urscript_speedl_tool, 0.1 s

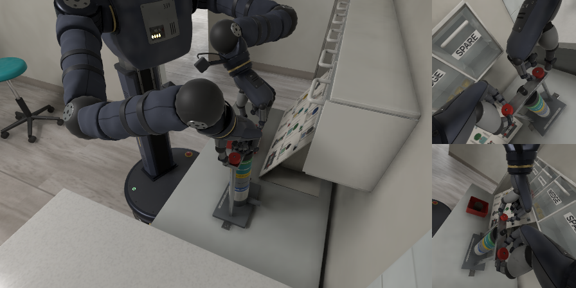R 35 409 407, 0 100 0, 68 0 74, 15, tips 15 26 124, 15 69 126, 6 44 74, -10 40 66, -21 39 59. L 91 410 516, 0 100 0, -76 1 65, 11, tips 17 -28 124, 16 -63 125, 7 -45 63, -10 -43 56, -22 -42 51. Camera 661, 0 68 74, 100 0 0

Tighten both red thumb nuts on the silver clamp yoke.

speedl(in_tool([0.000, 0.000, 0.005, -0.01, 0.01, 0.51]), a=5) # right
rq_move(224) # right
set_thumb([0.000, 0.010, 0.000]) # right
set_index([0.000, 0.000, 0.000]) # right
set_middle([0.000, 0.000, 0.000]) # right
set_ring([0.000, 0.000, 0.000]) # right
set_little([0.000, 0.000, 0.000]) # right
speedl(in_tool([-0.004, 0.006, 0.006, 0.01, -0.01, 0.39]), a=5) # left
rq_move(255) # left
set_thumb([0.000, 0.000, 0.000]) # left
set_index([0.000, 0.000, 0.000]) # left
set_middle([0.000, 0.000, 0.000]) # left
set_ring([0.000, 0.000, 0.000]) # left
set_little([0.000, 0.000, 0.000]) # left
